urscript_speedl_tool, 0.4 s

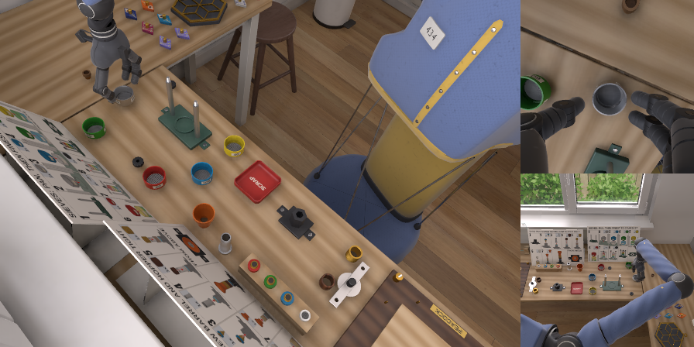R -299 820 747, 0 100 1, 41 -1 91, 63, tips 0 -43 176, 15 42 178, -15 42 178. Base. Camera 1621, 9 85 51, 99 -11 0

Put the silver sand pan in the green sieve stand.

speedl(in_tool([0.003, -0.001, 0.067, 0.00, 0.00, 0.00]), a=5)
rq_move(153)
set_thumb([0.000, -0.008, 0.000])
set_index([0.000, 0.007, 0.000])
set_middle([0.000, 0.007, 0.000])
set_base([0.000, 0.000, 0.000])
